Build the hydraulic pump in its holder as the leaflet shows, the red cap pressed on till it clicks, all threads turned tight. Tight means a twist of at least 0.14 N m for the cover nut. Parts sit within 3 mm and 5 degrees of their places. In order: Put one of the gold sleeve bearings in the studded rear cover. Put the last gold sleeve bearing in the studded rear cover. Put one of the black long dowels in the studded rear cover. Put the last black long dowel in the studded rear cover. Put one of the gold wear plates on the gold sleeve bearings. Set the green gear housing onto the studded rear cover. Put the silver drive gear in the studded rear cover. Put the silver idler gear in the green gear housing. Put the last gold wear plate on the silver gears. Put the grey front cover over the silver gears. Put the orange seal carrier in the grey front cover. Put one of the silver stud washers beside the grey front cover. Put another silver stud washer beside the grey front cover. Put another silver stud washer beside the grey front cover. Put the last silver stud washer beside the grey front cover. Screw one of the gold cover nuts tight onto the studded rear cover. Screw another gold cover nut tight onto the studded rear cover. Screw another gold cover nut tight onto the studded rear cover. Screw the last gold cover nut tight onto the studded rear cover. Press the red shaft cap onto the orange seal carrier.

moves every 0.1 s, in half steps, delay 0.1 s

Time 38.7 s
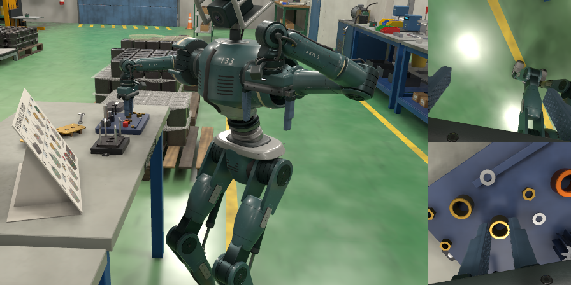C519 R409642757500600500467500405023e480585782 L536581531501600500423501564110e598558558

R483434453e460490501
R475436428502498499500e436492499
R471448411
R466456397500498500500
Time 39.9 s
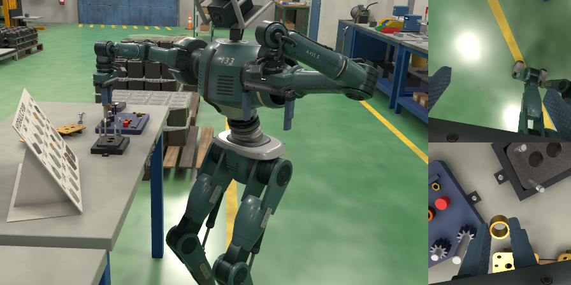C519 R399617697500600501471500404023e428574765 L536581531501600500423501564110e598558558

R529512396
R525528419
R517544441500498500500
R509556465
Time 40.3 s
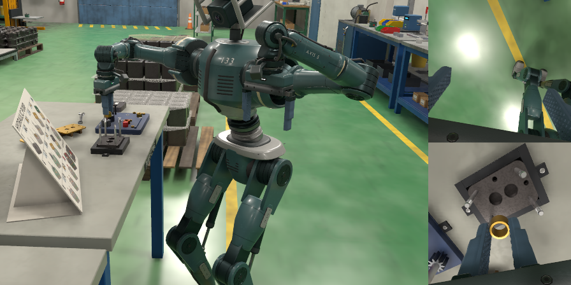C519 R405620674500600500471500404023e413570749 L536581531501600500423501564110e598558558

R504562482
R502556495497500499500
R500544500
R498532501
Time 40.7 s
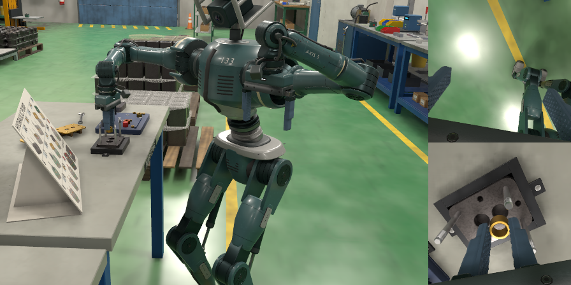C519 R406633669500600500472500404023e410572744 L536581531501600500423501564110e598558558

R500520500
R500508500
hold
hold
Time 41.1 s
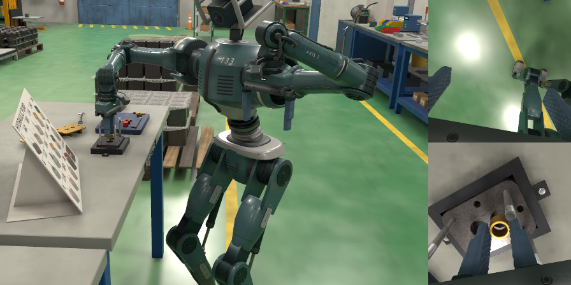C519 R406638669500600500472500404023e410573744 L536581531501600500423501564110e598558558

R500504500
R500508500
R500512500
R500516500
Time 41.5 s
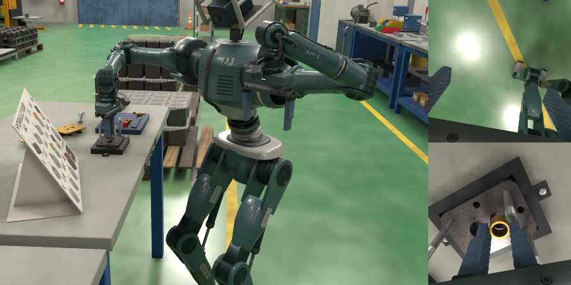C519 R406639669500600500472500404023e410573744 L536581531501600500423501564110e598558558

R500520500
R500518500e496498495
R500514500e499498496
R500508500e499500496
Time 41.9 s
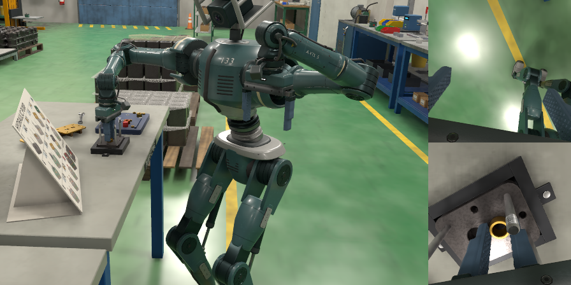C519 R406643669500600500472500404023e410573743 L536581531501600500423501564110e598558558

R500506500e497496499
Re500498500
hold
hold
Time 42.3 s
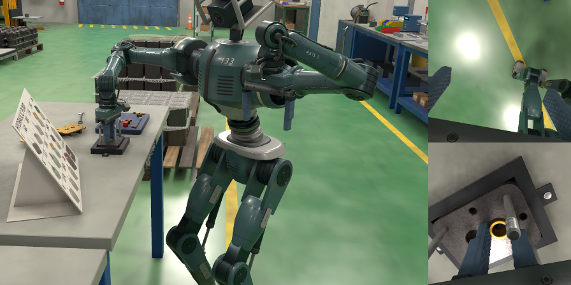C519 R406644669500600500472500404023e409573743 L536581531501600500423501564110e598558558

R500498500500500500510
hold
R500500500
hold
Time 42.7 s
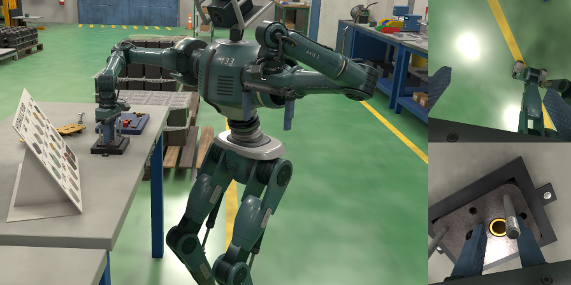C519 R406644669500600500472500404033e409573743 L536581531501600500423501564110e598558558

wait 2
R500484500
R499464503
R498436505
R498418513
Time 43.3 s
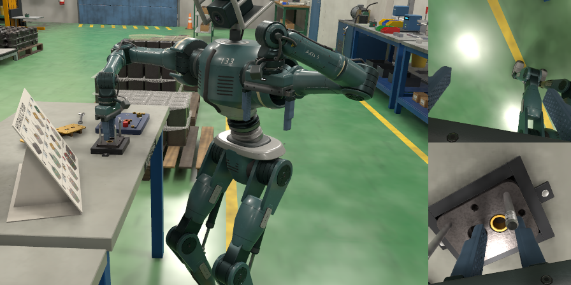C519 R406640669500600500472500404033e410573744 L536581531501600500423501564110e598558558

R495420529500502500500
R489434548500504500503
R483456572
R477474591500504500500
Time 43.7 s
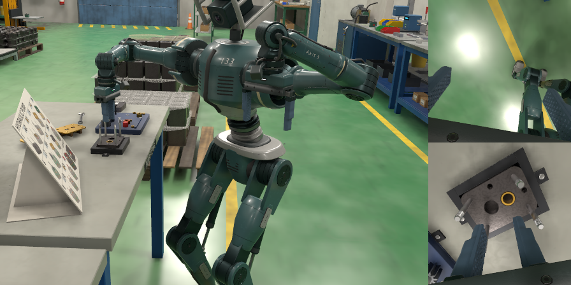C519 R405623676500600499471499404033e414571751 L536581531501600500423501564110e598558558

R475490604500506500500
R475500610500506500500
R480506613502506499500
R490510611502506499500e588522556
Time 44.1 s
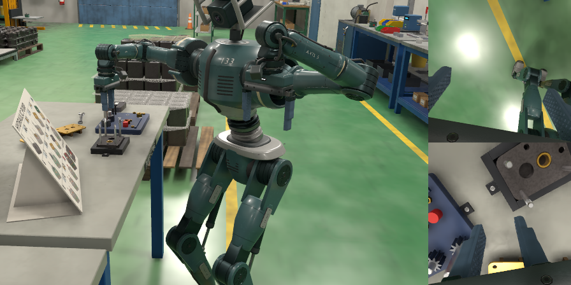C519 R400620698500600499467499406036e430574767 L536581531501600500423500564110e598558558

R502516608500506500500e591524548
R512522606501506502500e597524542
R523526602503504501500e599516535
R535530600500506500500e605514527
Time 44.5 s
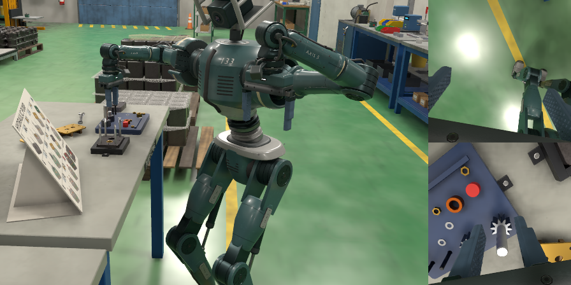C519 R400623722500600499463499407036e450579778 L536581531501600500423500564110e598558558

R545534599500506500500e610516518
R551538597500506500500e614514511
R550538588e603510502
R548536581502504499500e588504497
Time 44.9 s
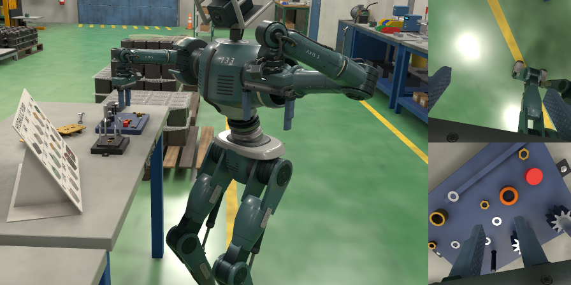C519 R409631744500600499459499409036e475582782 L536581531501600500423501564110e598558558

R533526558502504499500e557500495
R520516540500504500500e537496496
R517512530e526444501
R515512524e511398502 Le500500500
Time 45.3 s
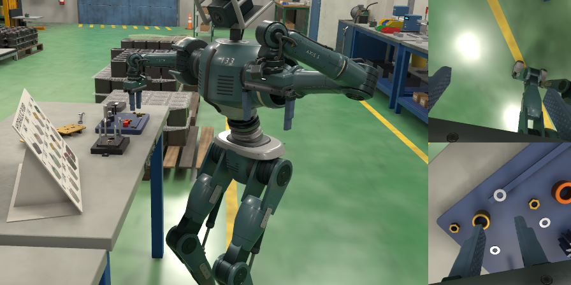C519 R417636758500600500457500410036e489583781 L536581531501600500423501564110e598558558

R512508521502502499500e500392500
R507504513500502500500e497430497
Re497468497
hold
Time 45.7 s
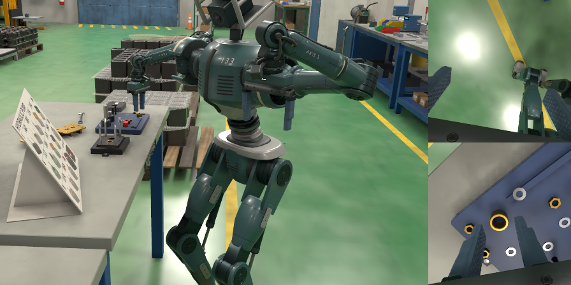C519 R420638763500600500456500410036e490563781 L536581531501600500423501564110e598558558

hold
R500500500
R500504500
R500510500
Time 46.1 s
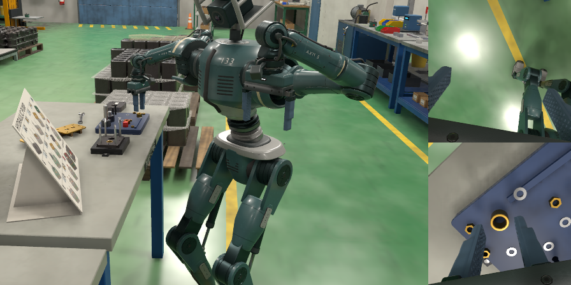C519 R420638763500600500456500410036e490562781 L536581531501600500423501564110e598558558

R500516500
R500518500
R499516498
R499512498
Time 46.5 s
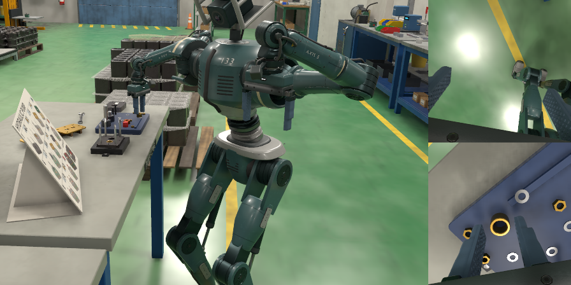C519 R420642763500600500456500410036e489563781 L536581531501600500423501564110e598558558

R500506500
hold
hold
R500500500500500500464
hold
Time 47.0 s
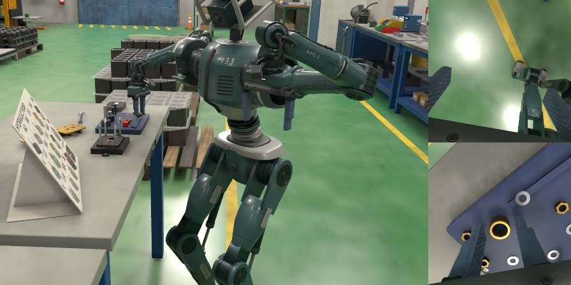C519 R420643763500600500456500410036e489563781 L536581531501600500423501564110e598558558

hold
hold
hold
hold
R495492493
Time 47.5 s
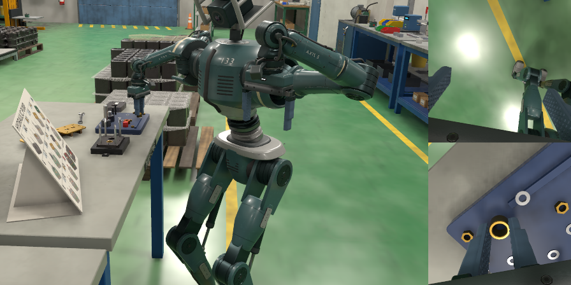C519 R420643763500600500456500410022e489563781 L536581531501600500423501564110e598558558

R490480482
R480460467500498500500e482498502
R471444453500496500500e472496504
R461440437500496500500e448496503
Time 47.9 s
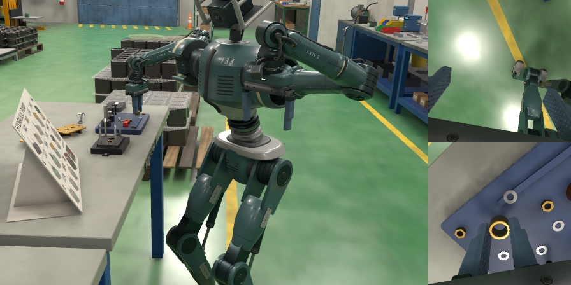C519 R418638759500600500457500410022e487563781 L536581531501600500423501564110e598558558

R454444423502496499500e427494503
R449446414502494499500e410498498
R449450410500494500500e404504492
R457456407500494500500e407508488
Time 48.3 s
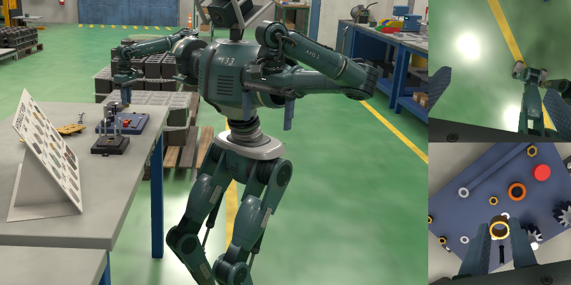C519 R407626742500600501460501408022e471562782 L536581531501600500423501564110e598558558

R467462406500494500500e406510480
R477470400500494500500e405510472
R487476396500494500500e408514467
R499482394498494501500e412520461
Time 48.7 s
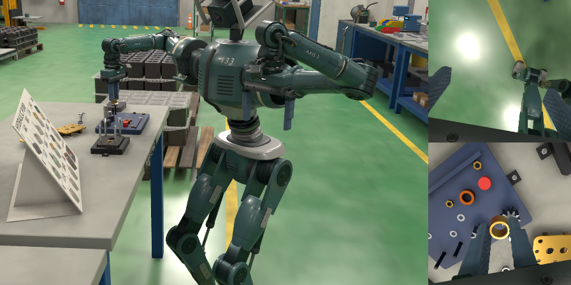C519 R400617721500600501464501407022e450564777 L536581531501600500423501564110e598558558

R511488392498494501500e410524449
R519496392500492500500
R523504392500492500500
R522516407
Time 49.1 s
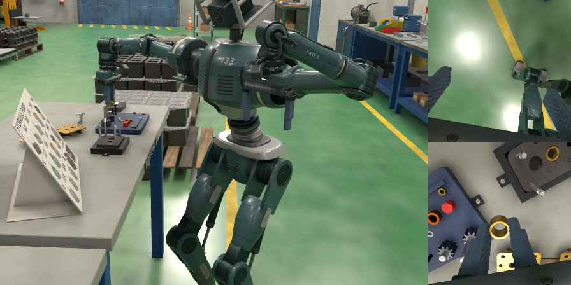C519 R401615697500600500469500405022e430568766 L536581531501600500423501564110e598558558

R520528423500496500500
R513544447
R509556465
R505562483
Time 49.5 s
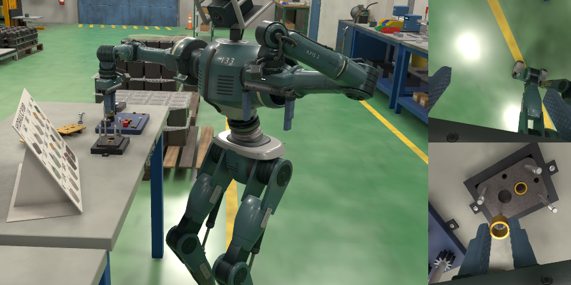C519 R406621679500600500472500404022e416573753 L536581531501600500423501564110e598558558

R502564495498498501500
R500554500
R500542500
R500528500500500500500
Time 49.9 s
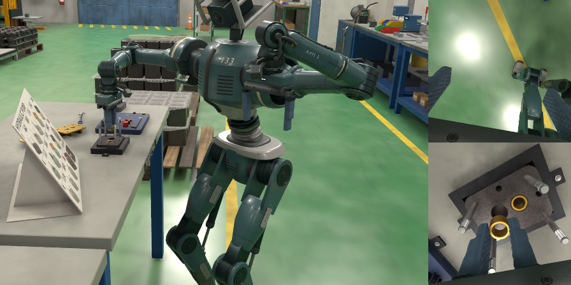C519 R406634677500600500472500404022e415576752 L536581531501600500423501564110e598558558

R500518500
hold
hold
hold
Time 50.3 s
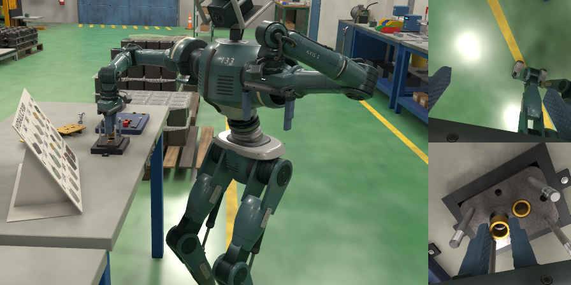C519 R406639677500600500472500404022e415577752 L536581531501600500423501564110e598558558

R500502500
R500506500
R501510502
R501514502
R500518500
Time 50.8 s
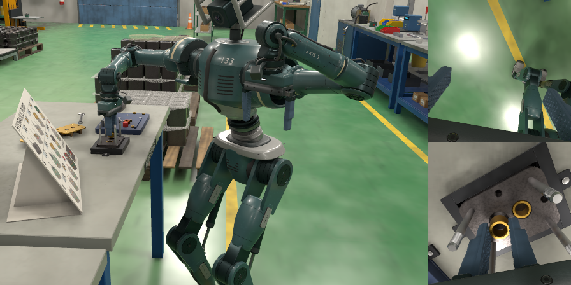C519 R406640677500600500472500404022e415577752 L536581531501600500423501564110e598558558

R499518498
R500514500
R500508500
R500504500
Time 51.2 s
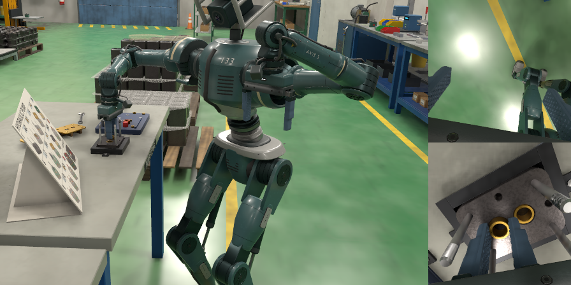C519 R406643677500600500472500404022e415578751 L536581531501600500423501564110e598558558

hold
hold
hold
R500500500500500500510
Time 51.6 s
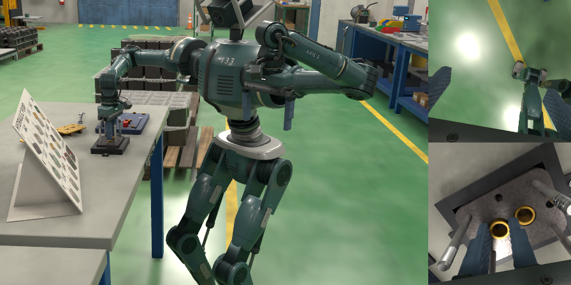C519 R406644677500600500472500404022e415578751 L536581531501600500423501564110e598558558

hold
hold
hold
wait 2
R500482500
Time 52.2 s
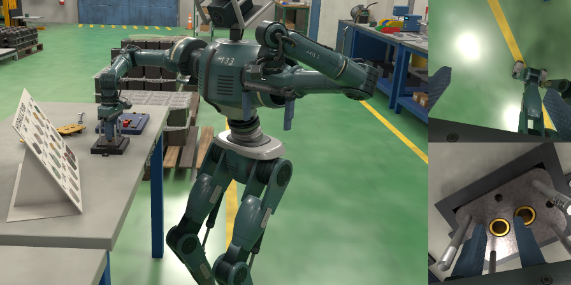C519 R406644677500600500472500404032e415578751 L536581531501600500423501564110e598558558

R500462500
R499434503
R499412509
R498412524
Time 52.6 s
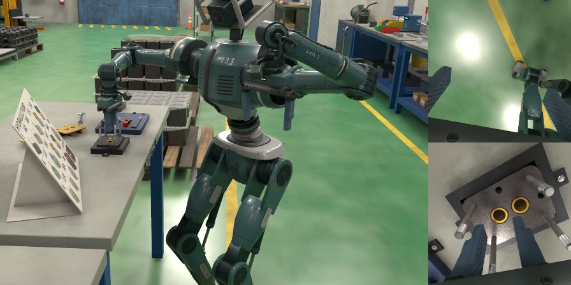C519 R406633678500600500472500404032e416576752 L536581531501600500423501564110e598558558

R493426541500500500488
R487448564
R483468584
R482488600e581472569
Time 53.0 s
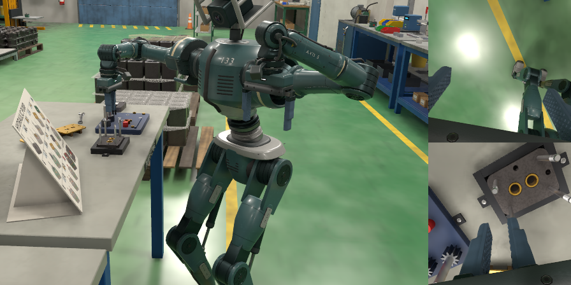C519 R404619689500600500472499404020e422571760 L536581531501600500423501564110e598558558

R478498612e590478564
R477504616
R477506616
R476504619
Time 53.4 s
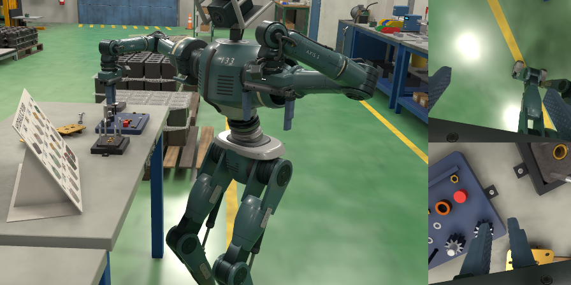C519 R399618713500600500472500404020e441565774 L536581531501600500423500564110e598558558

R477504616500500500500
R477506616e559494517
R479510614e547502513
R480522598
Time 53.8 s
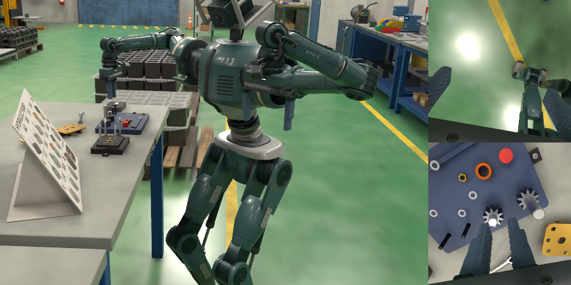C519 R395619740500600499472499404020e457562779 L536581531501600500423500564110e598558558

R484534580
R488540557
R492542537
R496536518
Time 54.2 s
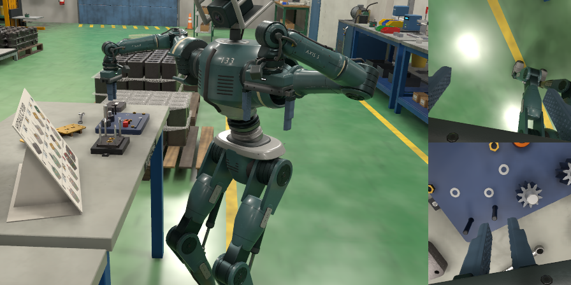C519 R392625755500600500472500404020e462562780 L536581531501600500423501564110e598558558

R498526505
hold
R500504500
hold
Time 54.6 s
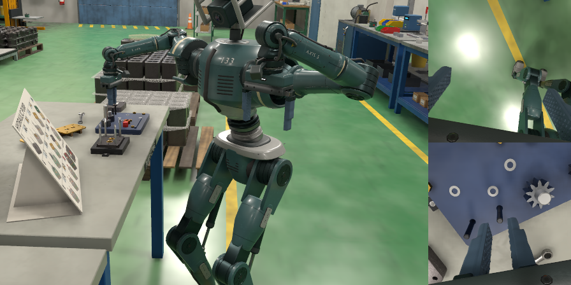C519 R391631757500600500472500404020e462562780 L536581531501600500423501564110e598558558

hold
R499506498
R501514497
R502526499
R502532499
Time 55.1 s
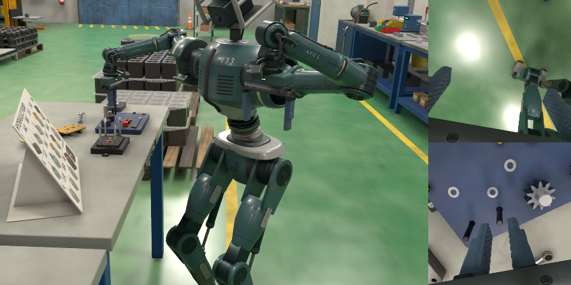C519 R391633757500600500472500404020e461562780 L536581531501600500423501564110e598558558

R502528499e498508501
R500518500500502500500e498510501
R500508500
hold
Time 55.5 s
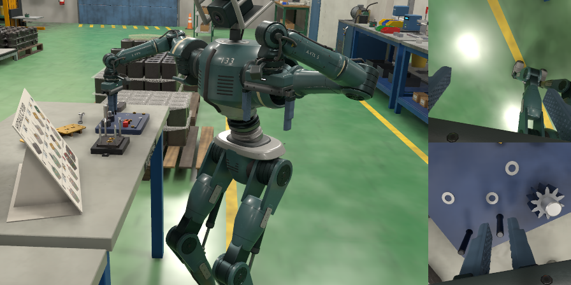C519 R392639757500600500472500404020e461564780 L536581531501600500423501564110e598558558

R500500500
R500500500500500500480
hold
hold
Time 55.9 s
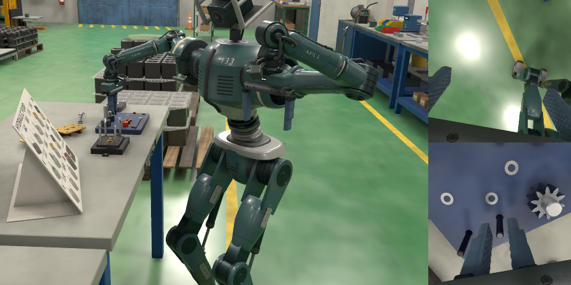C519 R392639757500600500472500404015e461564780 L536581531501600500423501564110e598558558

hold
hold
hold
R500482500
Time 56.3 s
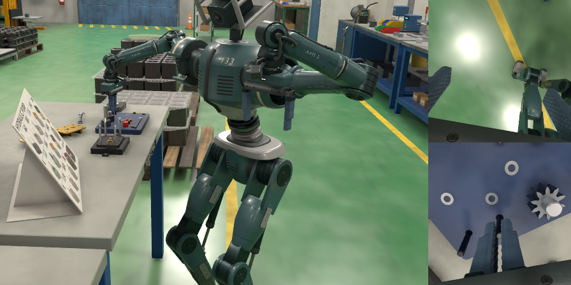C519 R392639757500600500472500404006e461564780 L536581531501600500423501564110e598558558

R499460498
R502432493
R503412484e509494501
R507416466
